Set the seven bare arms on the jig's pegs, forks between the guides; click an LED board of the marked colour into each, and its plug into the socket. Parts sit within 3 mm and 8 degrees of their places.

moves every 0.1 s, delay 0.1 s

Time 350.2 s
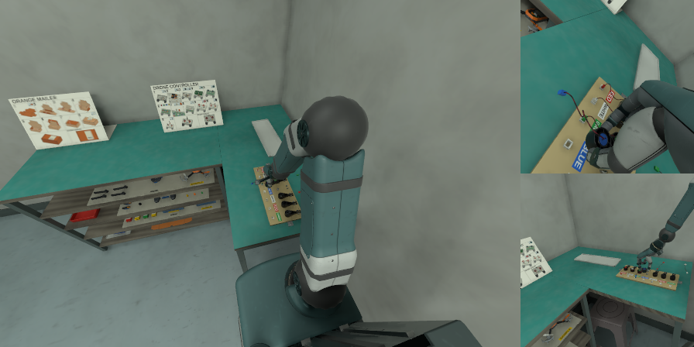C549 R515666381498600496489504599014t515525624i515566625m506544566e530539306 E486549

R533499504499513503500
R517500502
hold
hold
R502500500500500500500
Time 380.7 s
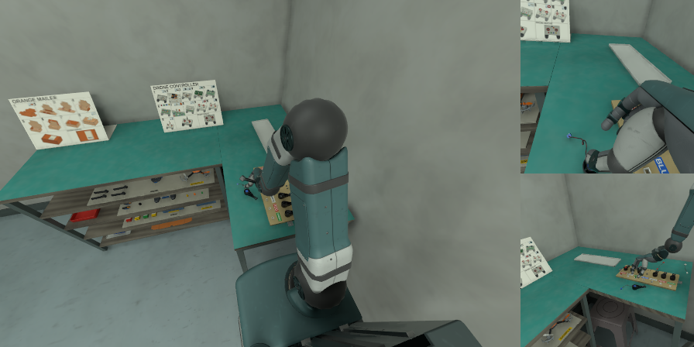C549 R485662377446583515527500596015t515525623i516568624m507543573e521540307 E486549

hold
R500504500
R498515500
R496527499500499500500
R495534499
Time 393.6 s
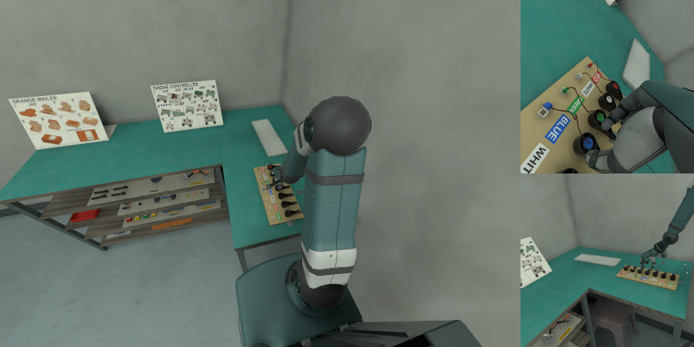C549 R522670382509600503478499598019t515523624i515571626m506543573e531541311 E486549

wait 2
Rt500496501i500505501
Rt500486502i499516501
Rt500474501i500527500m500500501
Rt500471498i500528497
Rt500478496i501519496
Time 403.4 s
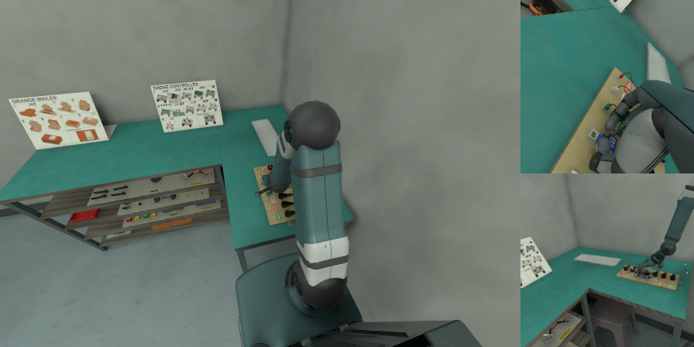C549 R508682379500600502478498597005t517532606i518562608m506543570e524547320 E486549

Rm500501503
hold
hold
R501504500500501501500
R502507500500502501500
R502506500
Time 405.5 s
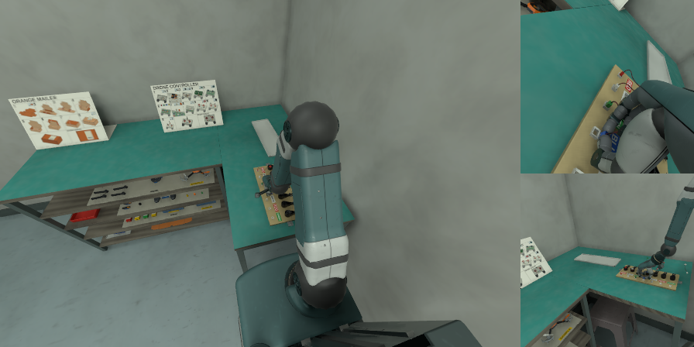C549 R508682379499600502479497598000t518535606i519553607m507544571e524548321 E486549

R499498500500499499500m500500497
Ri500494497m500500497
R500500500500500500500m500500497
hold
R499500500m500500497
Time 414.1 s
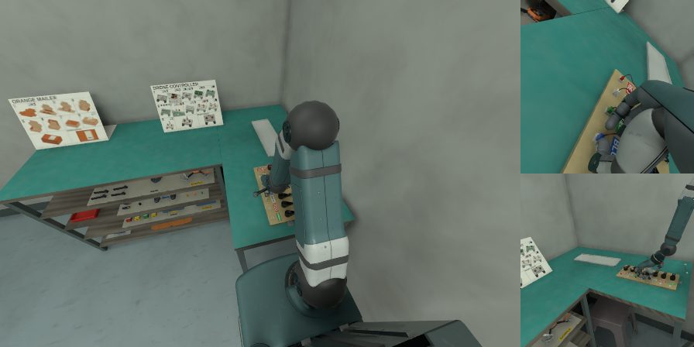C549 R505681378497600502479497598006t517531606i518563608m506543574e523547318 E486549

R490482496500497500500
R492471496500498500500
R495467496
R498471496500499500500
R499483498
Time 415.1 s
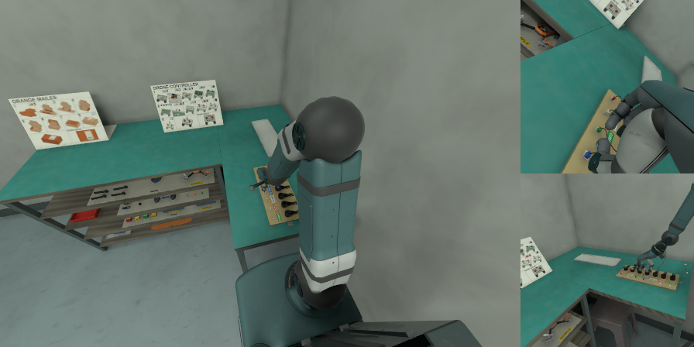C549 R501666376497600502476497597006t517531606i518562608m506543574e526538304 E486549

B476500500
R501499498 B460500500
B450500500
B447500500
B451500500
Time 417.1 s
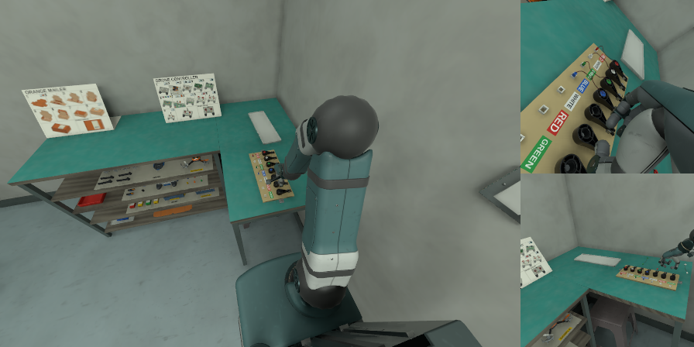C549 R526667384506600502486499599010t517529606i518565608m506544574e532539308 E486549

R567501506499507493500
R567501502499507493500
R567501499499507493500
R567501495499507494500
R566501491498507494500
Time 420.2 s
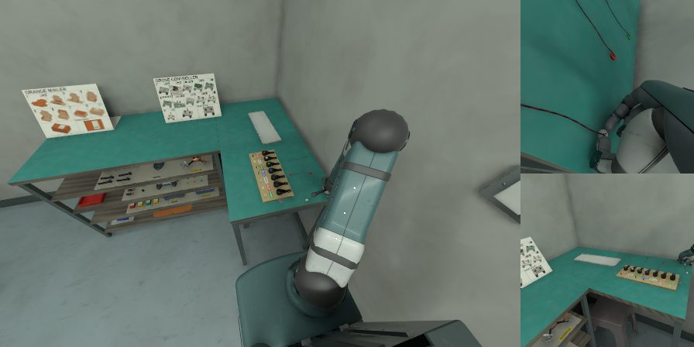C549 R586686380529596495504504600002t517534606i518559608m506544574e559553322 E486549

Rt500500499i500498499m500500499
Rt501502498i501497498m500500497
hold
Rt500504499i500497499m500500497
Rm500500497
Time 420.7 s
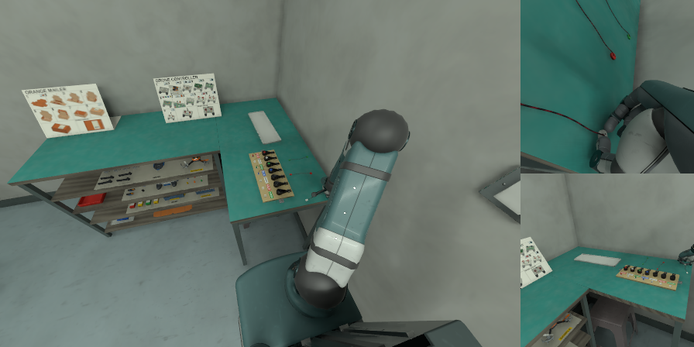C549 R586686380529596495504504600002t518533606i519558607m506544571e559553322 E486549

Rm500500497
R500501500500501501500m500500497
R499501498500506505500
R497501496501513509500t501503498m500500497
R497502495503522515500
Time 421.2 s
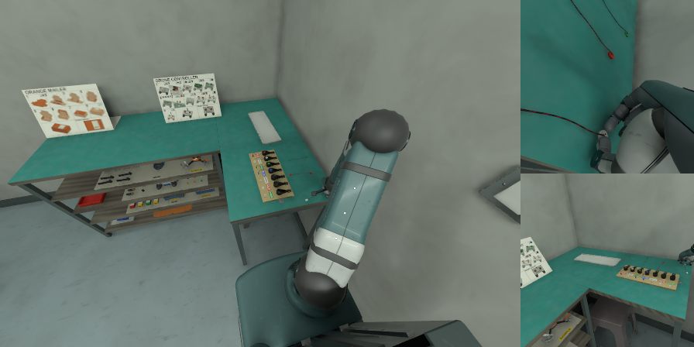C549 R585686379521597493513504599001t517534607i518558608m507544567e559552321 E486549

R498502495505529519500
R500500496505527517500
R501496497505520512500
R501484499503511506500m500501499
R500472500t500502499m500501500
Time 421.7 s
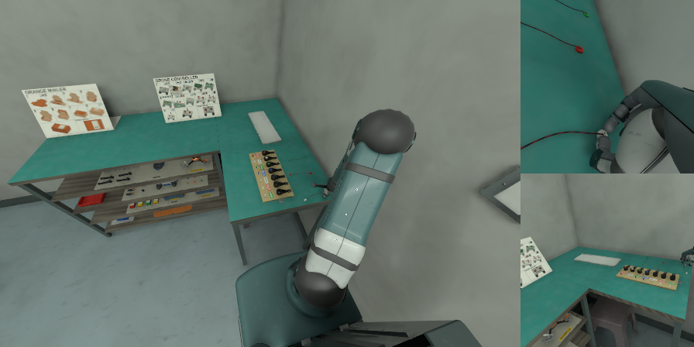C549 R583685377495600498548504588001t518534606i518558608m507544565e560551320 E486549

R500461500t499501499i500498499m500500501
R498455501m500500502
R491453506500499501500m500500502
R481458513500497501500m500500502
R465473522501494502500
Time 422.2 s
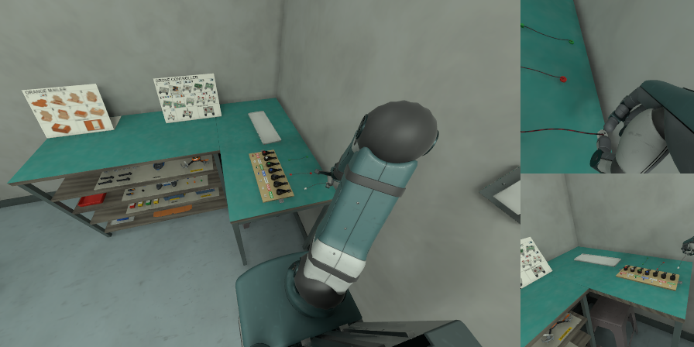C549 R581664379494600498548504588002t517534606i518558608m507544567e552541306 E486549

R452490529502492503500
R444498530502491504500
R441500528502491504500
R438501524501491504500i500497498
R437501521501491504500t500502499i501496498
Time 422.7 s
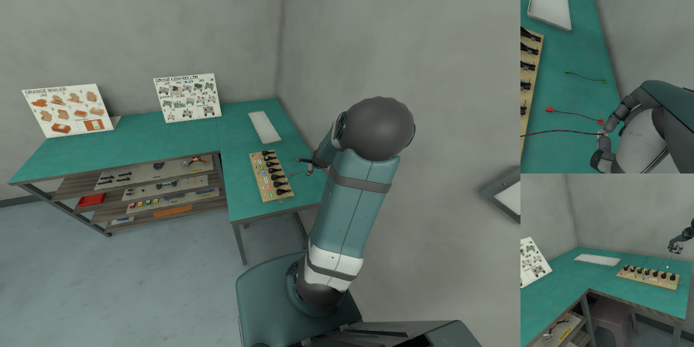C549 R552659394488599499533504594001t517534606i518558608m507544568e542540308 E486549

R436501517502492504500t500503499m500500499
R436502514502492504500i501495498m500500498
R442511510501493504500
R453521507500494503500m500500498
R471528503
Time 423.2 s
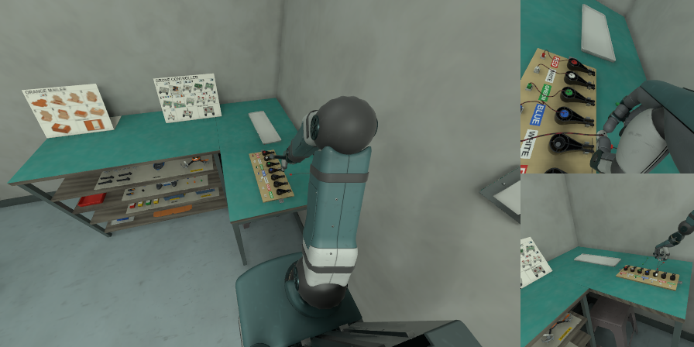C549 R523663400482598499519505598002t517534607i519557608m507544566e533543314 E486549

R488527501501499501500
R497517500
R498507499
R499501499
hold
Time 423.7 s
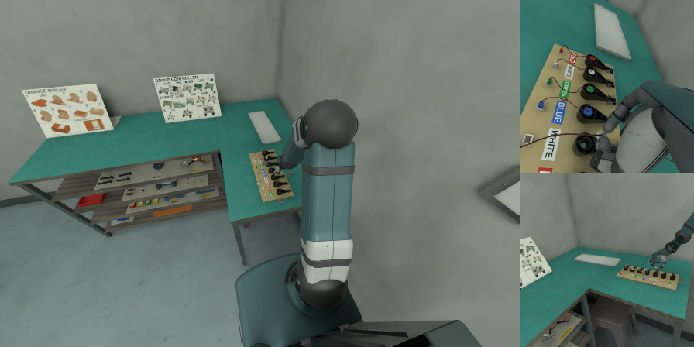C549 R520670400481598499518504598002t517533607i519557608m507544565e532547320 E486549

hold
hold
hold
hold
hold
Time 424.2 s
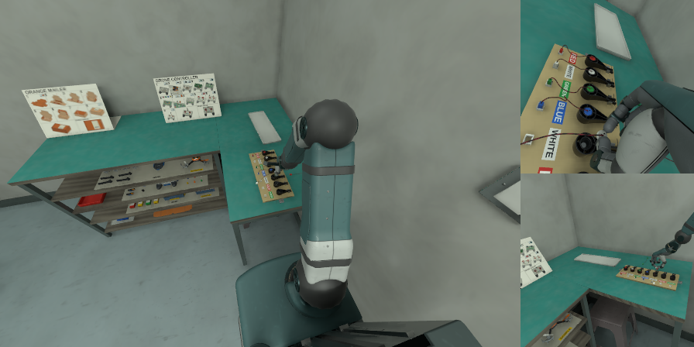C549 R520670400481598499518504598002t517533607i519557608m507544565e532547320 E486549

hold
R497508500501505504500
R495516500502509507500
R496519500502509507500
R497515500502506505500
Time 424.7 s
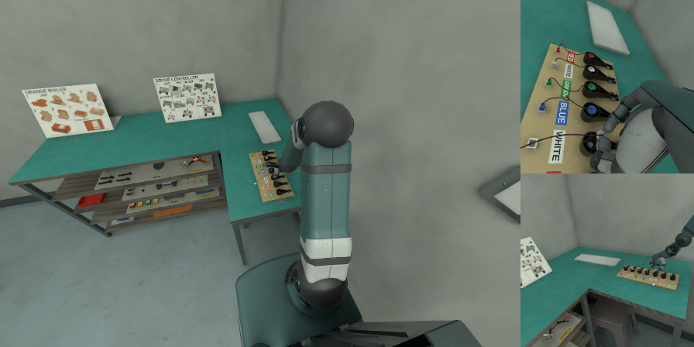C549 R519675400474597503527504596002t517533607i519557608m507544565e531549323 E486549

R498511500501503503500
R500508500
hold
hold
hold
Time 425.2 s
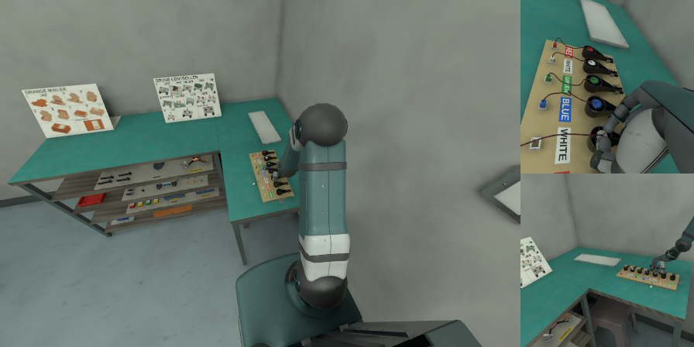C549 R518679400472596505530504595002t517533607i519557608m507544565e531552326 E486549

hold
Rt500503499i500497499
Rt500501500i500499500
Rt500499500i500501500
Rt500496500i500504500
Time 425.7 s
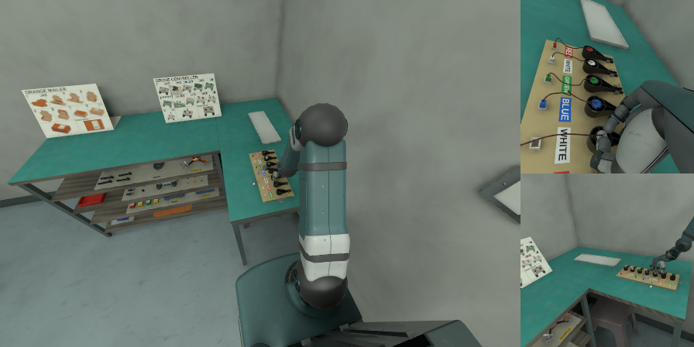C549 R518679400472596505530504595002t517533607i518557608m507544565e531552326 E486549

Rt500494500i500506500
Rt500497500i499506500m500500504
Rm500500506
Rm500500506
Rm500500505
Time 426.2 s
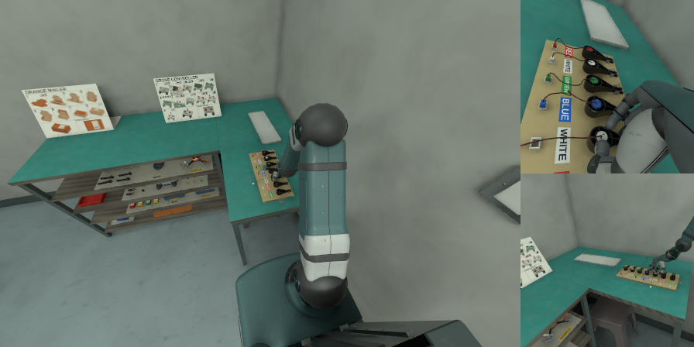C549 R518679400472596505530504595009t517529607i518564608m507544570e531552326 E486549

R500499500m500500504
R500497500
R500494500
R500491499501499500500
R499489499505496497500
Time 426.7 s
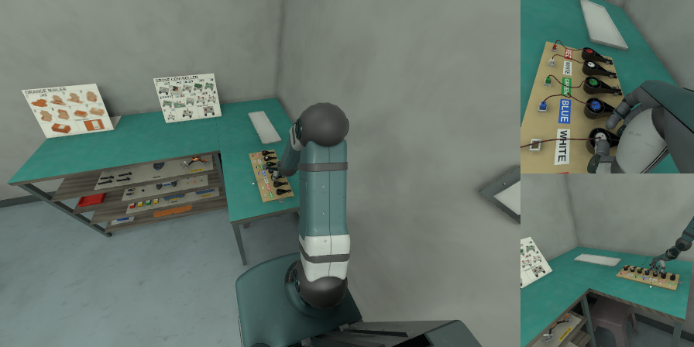C549 R518677400472596505529504596009t517529607i518564608m507544574e531550324 E486549

R499488498509492494500
R499491498511490492500
R499494498512490492500
R498496498512491492500
R498496497512491491500
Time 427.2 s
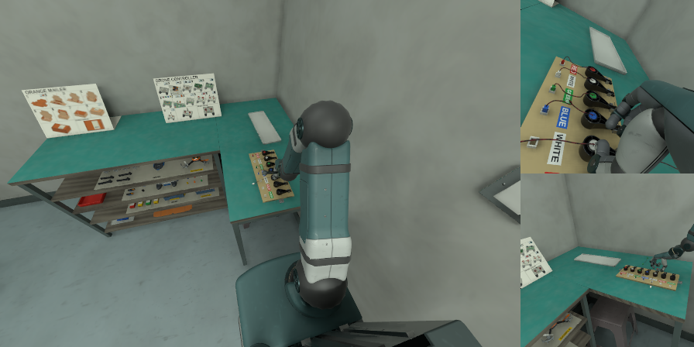C549 R518672399482596520512482598009t517529607i518564608m507544574e531548322 E486549

R498496497513491491500
R499496498512492491500
R499498499
hold
R499500500500500500500
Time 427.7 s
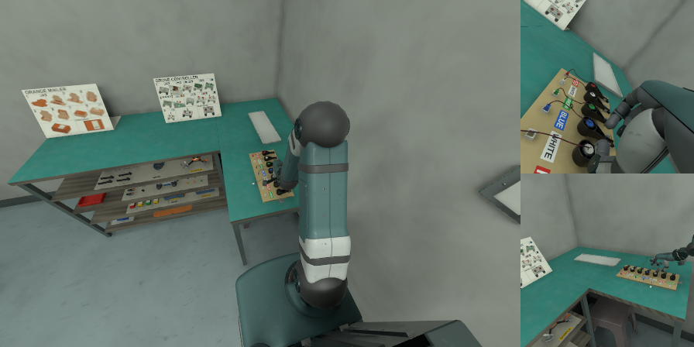C549 R518671399490594533499467594009t517529607i518564608m507544574e530549323 E486549

R500500500
Rt501501500i500501500
Rt515508502i499510506m499500508
Rt537524499i499535510m498512534
Rt546542488i504560501m497556551
Rt534554474i509562486m498600526
Rt505555465i508541483m500598493
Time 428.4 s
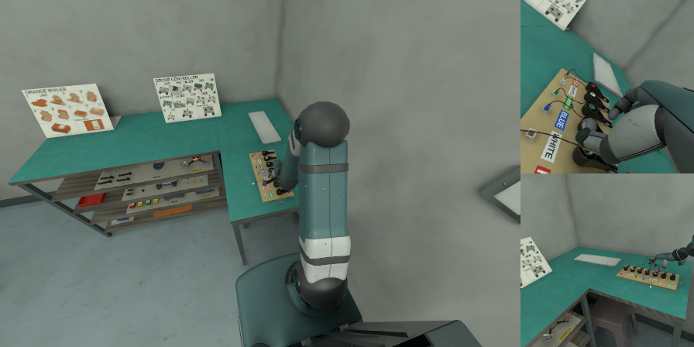C549 R518671399490594533499467594012t552549608i516598619m505555609e530549323 E486549

Rt493537473i506518488
Rm501520484
Rt494503499i498490509m500494505
Rt496485510i491459524m499448523
Rt489469515i492428525m500405503
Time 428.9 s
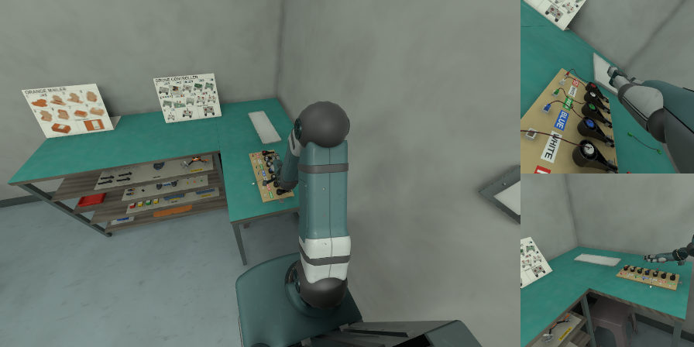C549 R518671399490594533499467594026t559603573i525637603m504651605e530549323 E486549

Rt477457509i495425513m502408467
Rt469456497i500445500m503443450
Rt476469495
Rt486483496i500492498
Rt494495498m500499496
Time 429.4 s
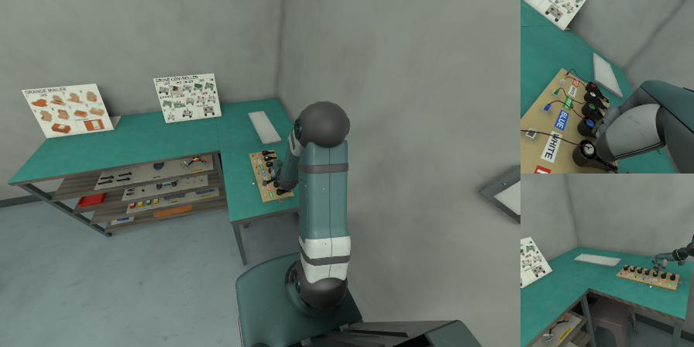C549 R518671399490594533499467594000t529551583i517552626m506544579e530549323 E486549

R500501500t498498499i500498499m500500498
R500507500t498498499
R501513500501500500500t498498499
R501514500t498499499
R500511500
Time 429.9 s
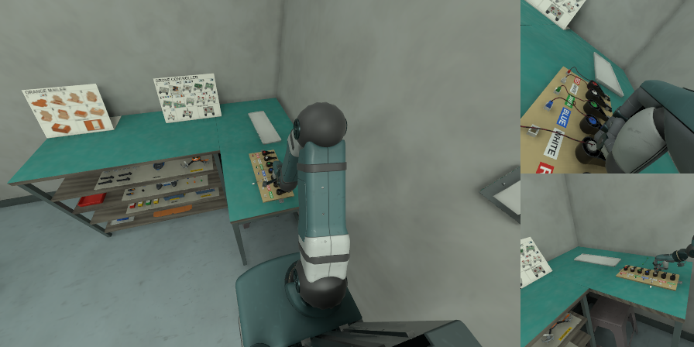C549 R518674399490594534499466594000t522544581i517548624m506544574e530552326 E486549

R500510500
R500512500i499503501
R500515500
R500518499
R500519500i500502501
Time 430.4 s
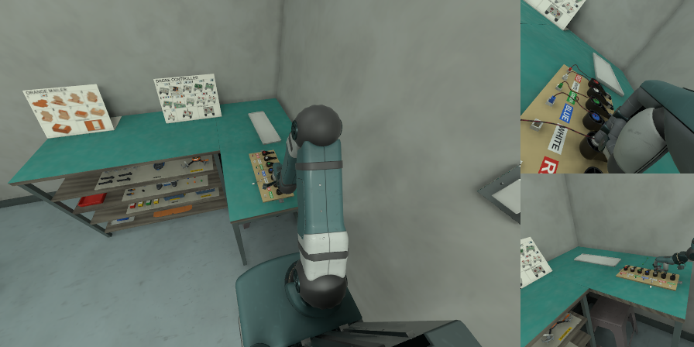C549 R518676400490593536499464593000t521544580i517548624m506544574e529554329 E486549

hold
Ri500501500
Ri500498499
hold
R500519500i500497499
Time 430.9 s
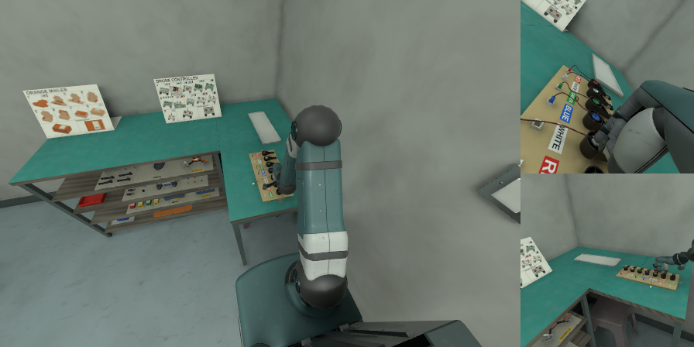C549 R518675400490592537499463593000t521544580i517548624m506544574e529554329 E486549

R500521500
R500522500i500498500
Ri500497499
Ri500498499
Ri500500499
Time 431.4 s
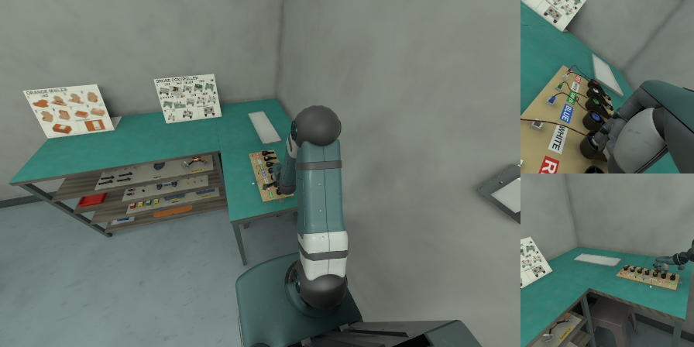C549 R518676401490592537500463593000t521544580i517547624m506544574e529554330 E486549

Ri500499499
R500517499
R500508499
R499498500494499499500
R497486501489498497500
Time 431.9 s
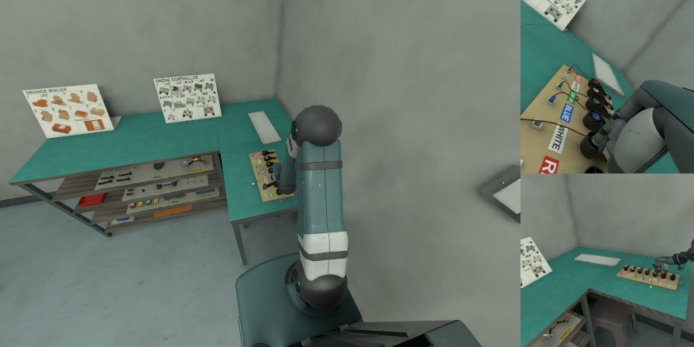C549 R518675399490593535499465594000t521544580i517546624m506544574e530552327 E486549

R496478501485496495500
R495479501483496495500
R495488501484496495500
R497495501490497497500
hold
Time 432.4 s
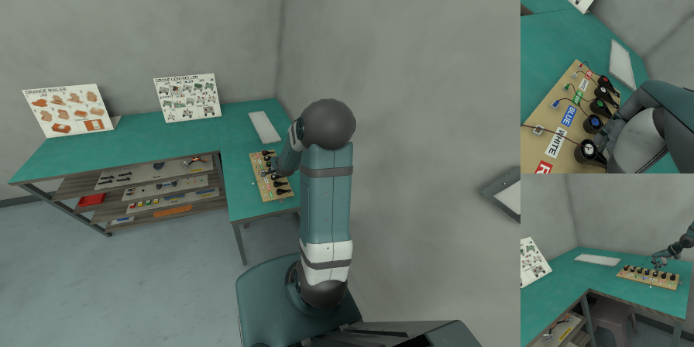C549 R516668399496599512492488599000t521543580i518544623m506544574e530545318 E486549

hold
hold
Rt500501501i499502501
Rt500502510i498514504
Rt498488533i497536505
Rt495462543i496548502
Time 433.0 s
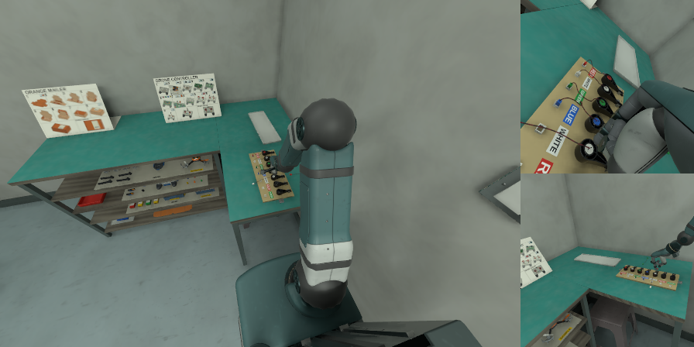C549 R516668399497600508491491599000t521545586i517551626m506544574e530545317 E486549

Rt495444531i499548497
Rt497457513i501533495
Rt499475499i501517496
hold
hold
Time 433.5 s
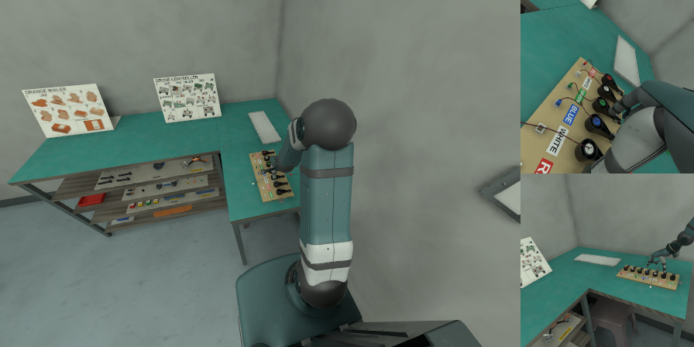C549 R516668399497600508491491599067t516492624i515604624m506544574e530545317 E486549

R498500500t500501500i500499500
R486501498499497500500t500511501i500488501
R471502495498494500500t500514501i500489501
R455505491497490500500t500513498i500485495
R447508488496489500500t500510493i500487488
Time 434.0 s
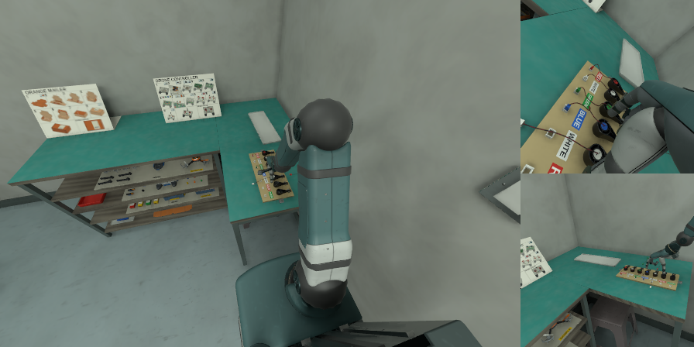C549 R510668398497600507487493599056t516498625i515595625m506544574e527545317 E486549

R459516490497491500500t500512485i501486483
R479522495498496500500t500511484i501489487
R492518498t501511488i501490493
Rt501512495i501490499
Ri502488500
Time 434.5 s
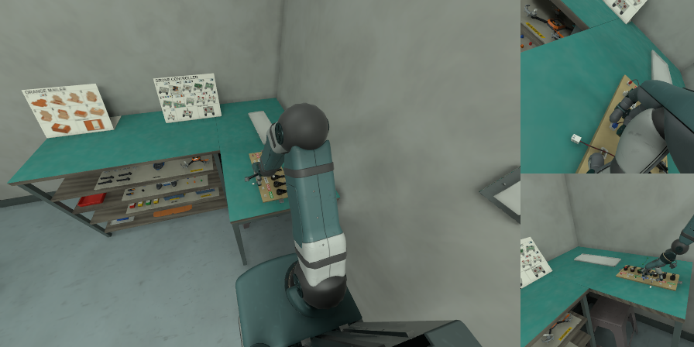C549 R494676393497600502475497597025t516518607i516573607m506544574e520550321 E486549

Rt501510499i501493500
Ri501495500
Rt501505500i500497500
Rt500499500i500499500
Ri500496499m500500498
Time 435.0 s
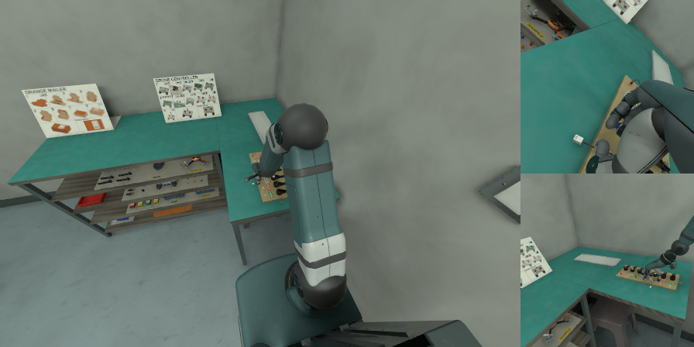C549 R494676394497600502475497597009t518529606i518564608m506544574e520550321 E486549

Ri500499500m500499500
Rt500500499m500499500
Rt500502500m500500501
Rt500501500i500499500
R499503500500501501500t500503500i500497499m500501498
R497511499499504503500t500501500i500500499m500501500
R494518498499506506500t500503499i500499499m500500499
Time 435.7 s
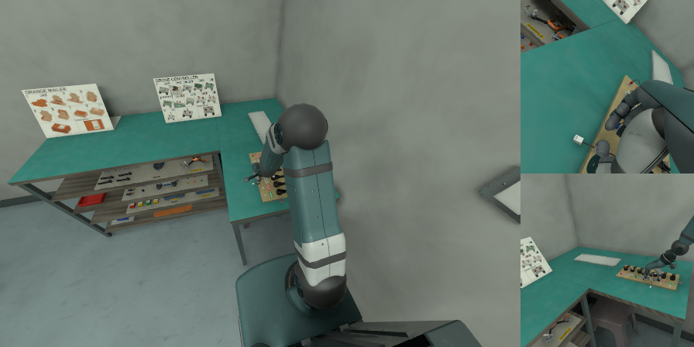C549 R494677394496600502476497597007t517530606i518560607m506544573e519551323 E486549

R494521498499507506500t500502500i500502500m500500501
R495519498499506505500i500501501m500500501
R497515499
R499511499500501501500
hold
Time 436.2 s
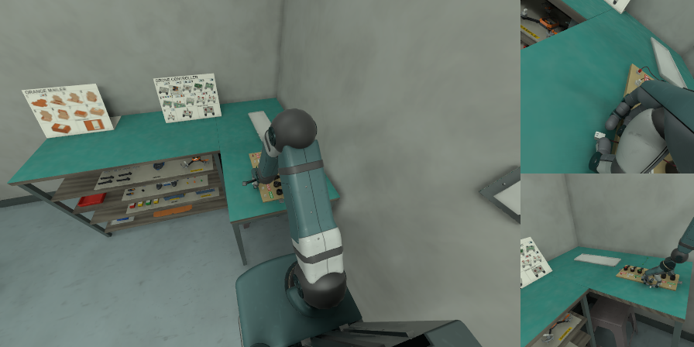C549 R491686393488599501485497599005t517532606i518562608m506544574e517556328 E486549

hold
hold
Rt500504501i500495500
hold
Ri500495500
Rt500502500i501495500
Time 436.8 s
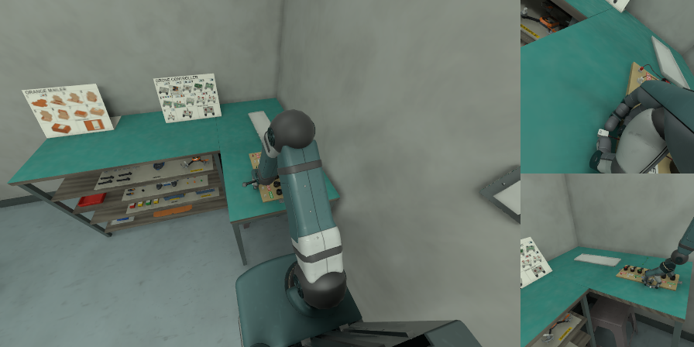C549 R491687393487599501485497599001t517534606i518559608m506544574e517556328 E486549

Rt500502500i501495500
Rt500498500i500499500
Rt500499499i500499499
Rt500502498i500497497m500500497
Rt501504498i501496497
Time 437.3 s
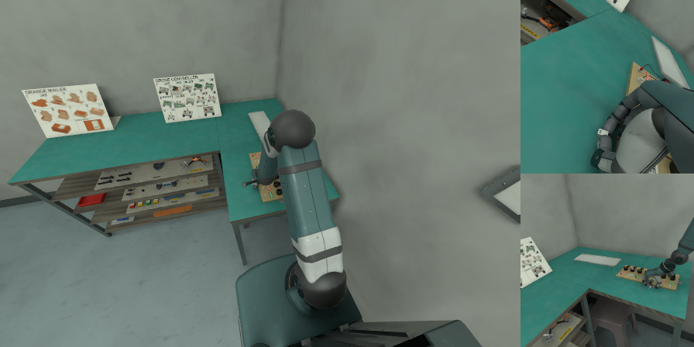C549 R491687393487599501485497599000t517535606i519555608m506544574e517556328 E486549

Rm500500497
Rt501505499i501496499m500500497
Rm500500497
Rm500500497
Ri500495498m500500497
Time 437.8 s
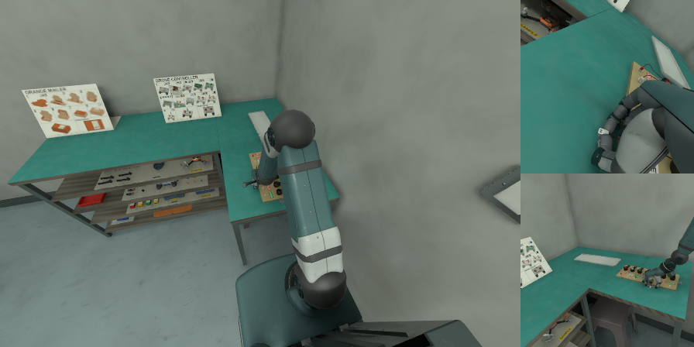C549 R491687392488599501485497599000t518536605i519554607m507544569e517556328 E486549

Rm500500497
R500498500
R500491500t501505498m500500497
R502486502501498499500
R507486504502494494500
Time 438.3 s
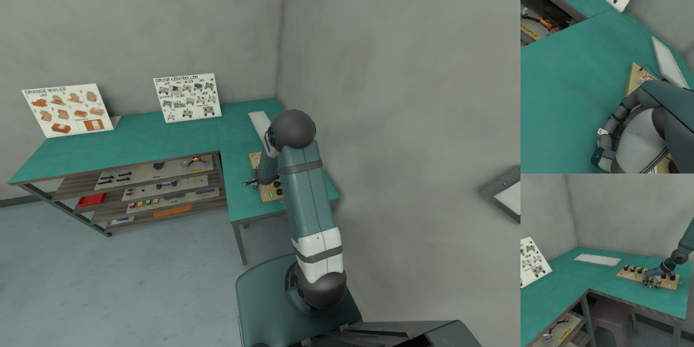C549 R491685392488599501485497599000t518536606i519554608m507544565e518554326 E486549

R512490507504488489500m500501498
R517495509506483485500
R520499509507481482500
R521500509506480481500
R518502508505483484500
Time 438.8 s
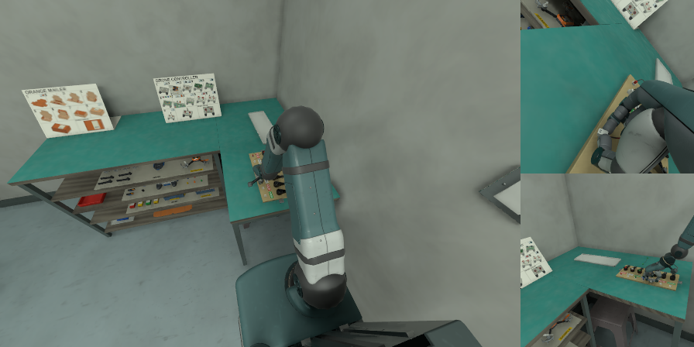C549 R500681397510599510459495591000t518536606i519554608m507545562e521553326 E486549

R512506505503490490500
R507507502502495495500
hold
R501501500
hold
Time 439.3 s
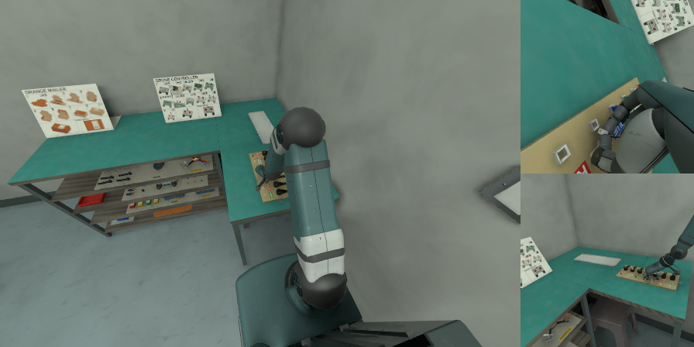C549 R505683399522596517446498584000t518536606i519554608m507545562e522555327 E486549

hold
R498500500
R497501499
R497500499499501501500
hold
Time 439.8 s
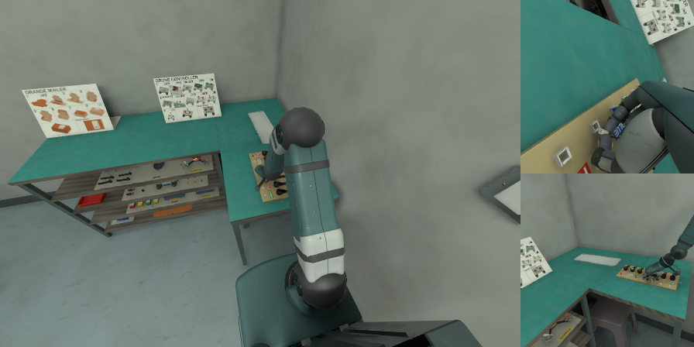C549 R504684399521596517446497584000t518536606i519554608m507545562e521555328 E486549

R498500499499502501500
R498500499499502502500
R498500499
R498500499
R497500499
